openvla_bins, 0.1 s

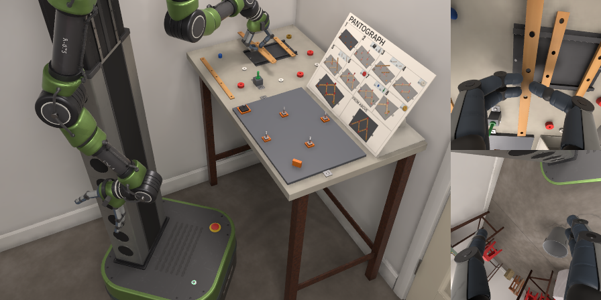R -390 197 1490, -50 60 63, 82 56 12, 126, tips 0 -75 146, 12 74 147, -12 74 147. L 128 -401 1898, 4 72 69, 91 -31 27, 9, tips 0 13 128, 12 -13 130, -12 -13 130. Base. Camera 1869, -4 -73 -69

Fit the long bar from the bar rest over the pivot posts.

128 128 128 128 128 128 255 128 128 128 128 128 128 128 128 128 128 123 118 128 132 132 0 128 128 128 128 128 128 128 128 128 128 128 128
